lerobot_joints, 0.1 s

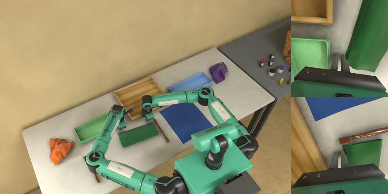R joints 91 6 -98 73 -87 83 -20, 641 54 16, 0 -1 -100, -100 7 0, 9. L joints 87 41 -91 86 87 -87 -49, 667 250 16, 0 1 -100, -100 7 0, 10. Torso joints 558. Base. Camera -326 536 1566, 58 -28 -77, -46 -89 -2
{"right_j1.pos": 90.8, "right_j2.pos": 6.1, "right_j3.pos": -97.6, "right_j4.pos": 72.6, "right_j5.pos": -87.5, "right_j6.pos": 83.4, "right_j7.pos": -19.6, "right_grip.pos": 8, "left_j1.pos": 86.5, "left_j2.pos": 40.6, "left_j3.pos": -90.7, "left_j4.pos": 85.7, "left_j5.pos": 86.9, "left_j6.pos": -86.7, "left_j7.pos": -48.7, "left_grip.pos": 9, "t1.pos": 558.4, "forward.pos": 0.0, "left.pos": 0.0, "turn_left.pos": 0.0}

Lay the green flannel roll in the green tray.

{"right_j1.pos": 91.9, "right_j2.pos": 6.6, "right_j3.pos": -96.9, "right_j4.pos": 73.1, "right_j5.pos": -86.6, "right_j6.pos": 84.6, "right_j7.pos": -20.2, "right_grip.pos": 11, "left_j1.pos": 87.4, "left_j2.pos": 40.7, "left_j3.pos": -90.1, "left_j4.pos": 86.1, "left_j5.pos": 87.6, "left_j6.pos": -88.0, "left_j7.pos": -48.4, "left_grip.pos": 14, "t1.pos": 558.4, "forward.pos": 0.0, "left.pos": -0.1, "turn_left.pos": 0.0}
